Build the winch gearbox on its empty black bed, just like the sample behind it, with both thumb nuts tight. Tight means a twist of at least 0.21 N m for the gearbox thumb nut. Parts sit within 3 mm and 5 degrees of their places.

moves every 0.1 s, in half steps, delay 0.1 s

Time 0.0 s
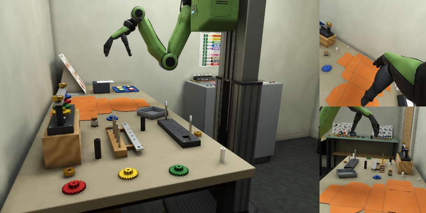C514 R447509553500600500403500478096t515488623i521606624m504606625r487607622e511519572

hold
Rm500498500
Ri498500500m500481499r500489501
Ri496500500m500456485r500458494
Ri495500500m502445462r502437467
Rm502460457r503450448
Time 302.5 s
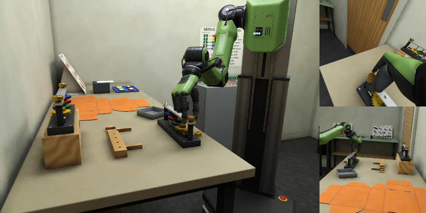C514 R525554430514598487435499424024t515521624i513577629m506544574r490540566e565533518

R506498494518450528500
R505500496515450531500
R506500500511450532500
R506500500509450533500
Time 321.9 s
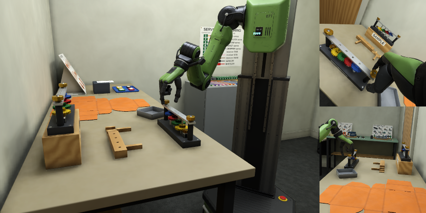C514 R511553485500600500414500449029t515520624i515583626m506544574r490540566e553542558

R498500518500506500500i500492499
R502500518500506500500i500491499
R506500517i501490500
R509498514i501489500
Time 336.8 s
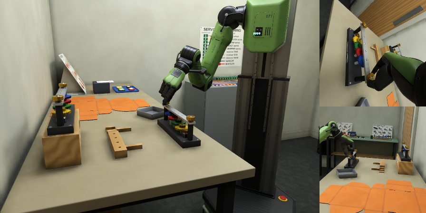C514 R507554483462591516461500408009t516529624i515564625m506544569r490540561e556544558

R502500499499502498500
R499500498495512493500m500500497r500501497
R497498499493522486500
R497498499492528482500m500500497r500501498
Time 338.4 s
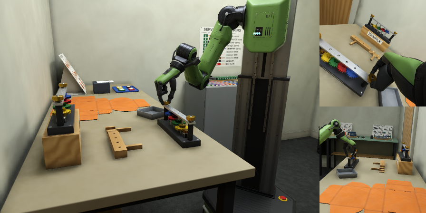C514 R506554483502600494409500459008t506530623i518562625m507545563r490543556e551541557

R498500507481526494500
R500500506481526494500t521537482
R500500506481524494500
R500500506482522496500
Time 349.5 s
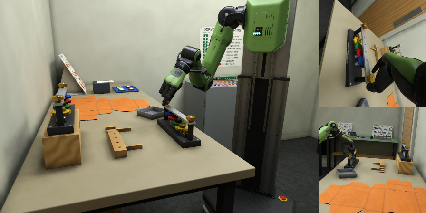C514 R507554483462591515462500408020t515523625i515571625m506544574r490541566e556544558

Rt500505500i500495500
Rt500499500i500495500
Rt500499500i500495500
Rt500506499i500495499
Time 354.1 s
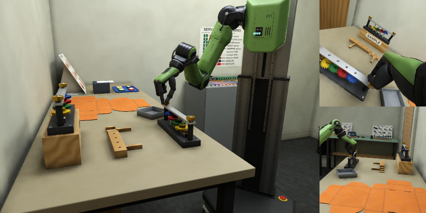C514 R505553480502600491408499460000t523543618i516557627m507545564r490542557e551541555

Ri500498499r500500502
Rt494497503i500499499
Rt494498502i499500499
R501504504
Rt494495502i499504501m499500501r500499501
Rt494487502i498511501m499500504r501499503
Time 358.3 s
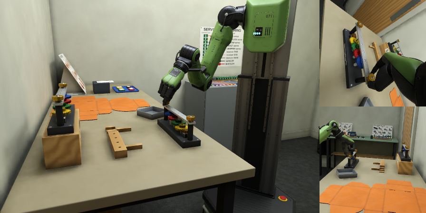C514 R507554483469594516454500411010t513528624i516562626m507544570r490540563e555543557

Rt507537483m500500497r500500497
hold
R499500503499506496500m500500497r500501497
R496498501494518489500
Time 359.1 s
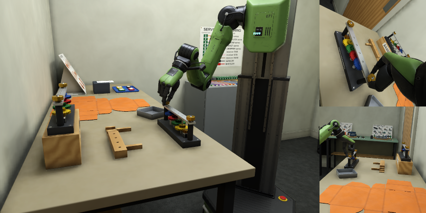C514 R507554483482597514438500422010t510528624i517562626m507544564r490542557e554542555

R496498506489532487500
R496498506487532488500t515537483r500501499
R496498506487532488500
R494498508485532488500t519538483i506463481
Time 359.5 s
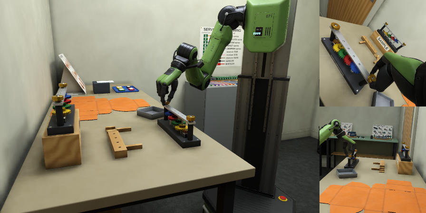C514 R507554483494600507422499437010t507528623i517562626m507545563r490543556e552542555

R494500508486532490500
R494500513486530490500
R493500517486530490500t497528487i506466481
R502500523485528493500t493506497i506471482
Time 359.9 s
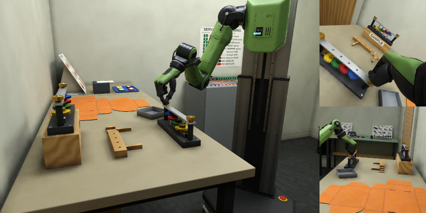C514 R506554481501600496410499456000t527555614i517553624m507545563r490543556e551541556

R506498523490522495500i506473483
R505498521497512497500
hold
hold
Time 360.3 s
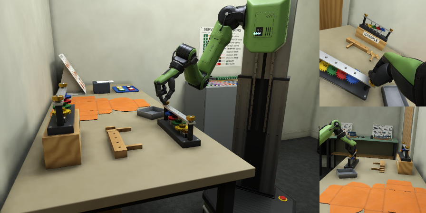C514 R506554481504599488406500467000t527555614i517552623m507545563r490543556e551541557

R503496508498500501500
hold
R504494511t494508496i506472484
Rt494508495i505472484
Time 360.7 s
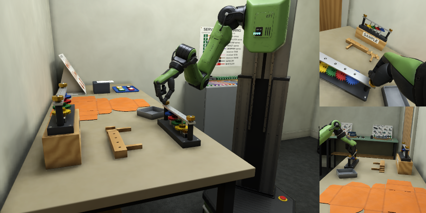C514 R505554481504599486405499468000t527554615i517551623m507545563r490543556e551541557

R506496511
Rt494508495i505473485m500500499
R502496506500500500500t493501499i502480491m500501497r500501498
Rt492494502i500487496
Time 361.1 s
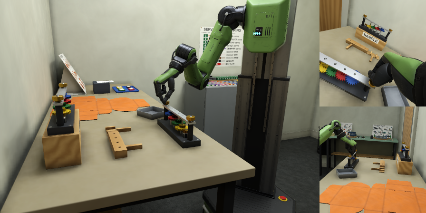C514 R505554481504599486405499468000t527553615i518550624m507545562r490543556e551541557

Rt491487504i498497500m500501497r500501498
Rt491483505i498504501m500500499
Rm500499503r500499502
Rm500498506r500499504
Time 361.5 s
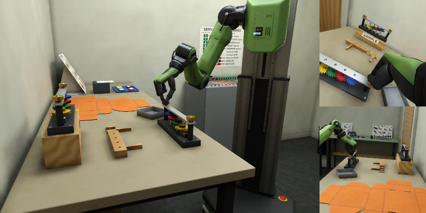C514 R505553481504599486405499468000t523543618i516552626m507546559r490544554e551541557

R502504506t494492503m500499506r500498505
R501500502500500500500m500499504
Rt494494504m500500503r500499502
Ri499498500
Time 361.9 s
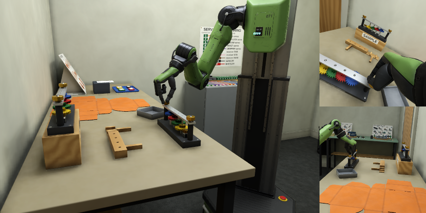C514 R505553480504599485405499468000t522539619i516554626m507544566r490542559e551541557

Rt494497503r500500501
R501504502i500497499r500500501
Rt494498502i500497499
Ri500497499
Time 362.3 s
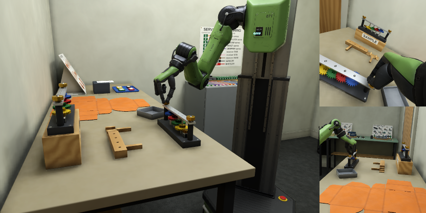C514 R505552480504599485405499468000t521539621i516552626m507544568r490541560e550541556

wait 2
Rt495495502i500502500m500499501r500500501
Rt494488502i499512500m500499504r500499503
Rt494482502i498521500m499500506r500499505
Rt494480502i498519500m500500502r500499505
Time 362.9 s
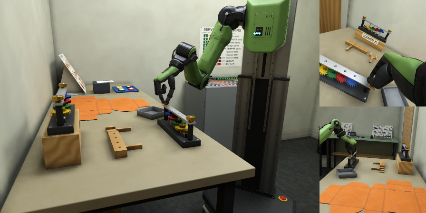C514 R505552480504599485405499468000t520537622i516558626m507543570r490541562e550541556

Rt494481502m500500502
Rt494485501i500504500m500500502r500500501
Rt497495500
Rt500502500
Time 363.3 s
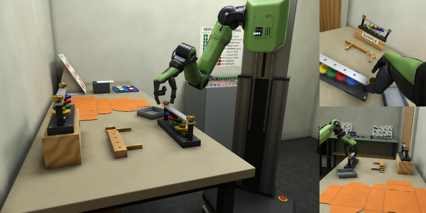C514 R505553481504599485405499468028t514515624i515574626m506543574r490540566e551541557

Rt501505500
hold
hold
R504504505515482505500t501502500i500498500
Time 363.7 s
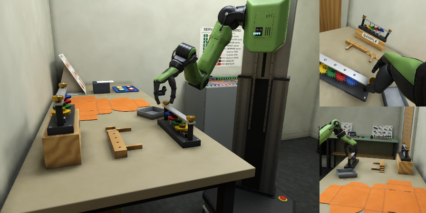C514 R505553481504599485405499468024t515519624i515574626m506543574r490540566e551541557

R510506509527466510500t501504499i501495499
R510506509530458513500t501511498i501488498m500500497r500500498
R506504506527456516500t501519496i502481495r500500497
R505502502525454517500t499498501i499504501m500500501r500500501
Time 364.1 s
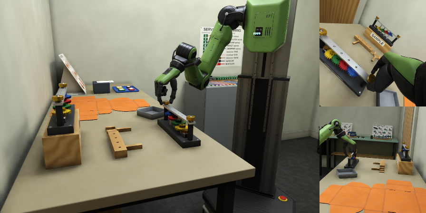C514 R506554483498600503416500446013t516526623i516565624m506544573r490540565e551541556

R504500499524452519500t498494501m500500502r500500502
R506502498521450522500t497492501i499509501
R508502497519450523500t499496500i500503500
R508502497517452524500t500499500
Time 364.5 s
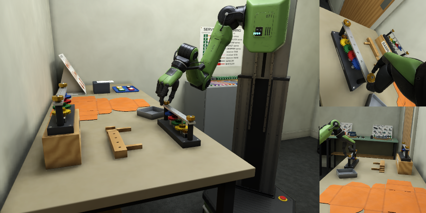C514 R507554484480597515440500420022t515521624i515573625m506543574r490540566e553542555

R506500498513458525500t500501500i500499500
R504502501508474516500
hold
hold
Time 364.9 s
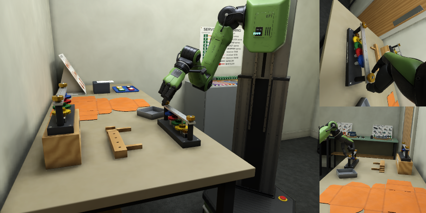C514 R507554483462591516461500408021t515521624i515572625m506543574r490540566e556544558

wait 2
Rt500504500i500496500
Rt500505500i500495500
Ri500495500
Rt500504500i500495500
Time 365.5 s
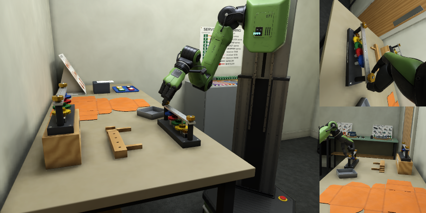C514 R507554483463591516461500408017t515525624i515569625m506543574r490540566e556544558

Rt500504500i500495500
Rt500504500i500495500
Rt501507498i501492498r500500499
Rt502521493i503479492m500500497r500500497
Rt504533486i506467484
Rt505536484i507466483m500500497r500500497
Rt505536484i507465483m500500497r500500497
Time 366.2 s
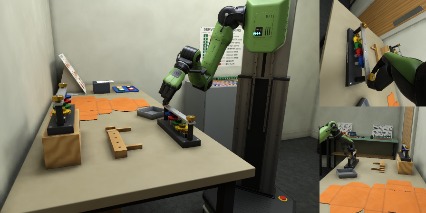C514 R507554483463591516461500408009t514529624i515563625m507544571r490540563e556544558

Rm500500497
Rm500500497r500500497
Rm500500497
R500498500500502500500m500500497r500501497
R498498501497510492500
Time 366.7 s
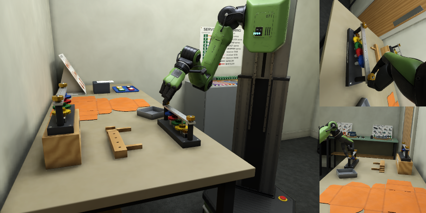C514 R507554483463591516461500408009t514529624i515564625m507544567r490540560e556544558

R497498499493522487500m500500497r500501498
R496498499492528484500
R496498501490530484500
R494498502490530484500t509537483m500501499r500501499
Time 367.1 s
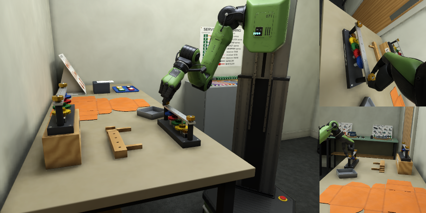C514 R507554483472595516450500413009t512529624i516563625m507544564r490542557e555543556

R494498502488530485500
R495498504488532485500
R495498504488532485500
R495498504489532487500t515537483i506466483
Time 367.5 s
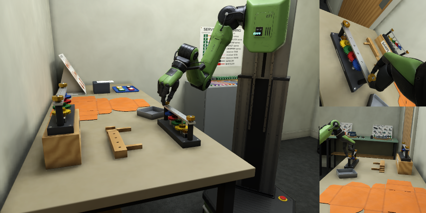C514 R507554483485598512432499426010t508529624i516563625m507545563r490543556e553542555

R494498506487532488500
R494498508485532488500
R499496504483532489500t517537483i506467484
R503496501484530491500
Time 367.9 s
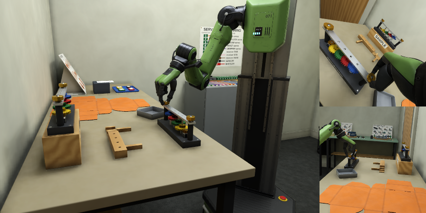C514 R506554484496600504418500443008t508531623i515562625m507545563r490543556e551541556

R502498499487526492500
R502498499492518494500t518535484
hold
Rt520534483i505467483
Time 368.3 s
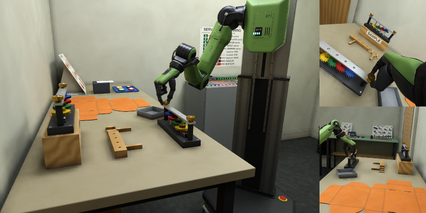C514 R506554484502600495409500459007t507532623i517562625m507545563r490543556e551541558

hold
R502500499t521535483
hold
R503498497
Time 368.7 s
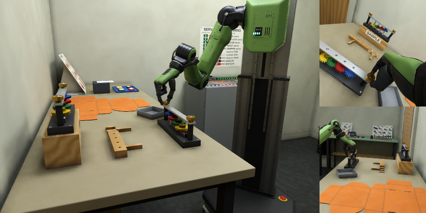C514 R506555484502600495409500460006t508532623i517563625m507545563r490543556e551541558

Rt521534483
Rt518530487i504471487
Rt509513497i501487496
Rt500499500i500501500
Rt500498500i500502500
Rt501497500i500502500
Rt502497500i500503500
